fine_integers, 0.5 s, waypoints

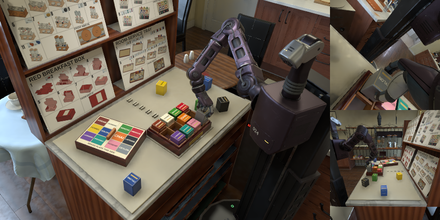R 151 -350 122, 11 -3 -99, -42 90 -7, 47, tips 12 9 104, 20 68 106, 5 68 105, -8 35 47, -18 35 43. Base. Camera 772 514 994, -33 -70 -64, -91 41 3
15097,-34985,12203,-6621,29719,-844,4664,1215,892,10444,1970,6808,10553,542,6825,10538,-802,3530,4711,-1824,3476,4256,0,0,0

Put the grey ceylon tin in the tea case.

15909,-35275,9011,-6833,30596,76,3177,1312,3092,10061,1882,5682,10433,513,5698,10306,-808,3543,4694,-1798,3479,4251,6,6,5
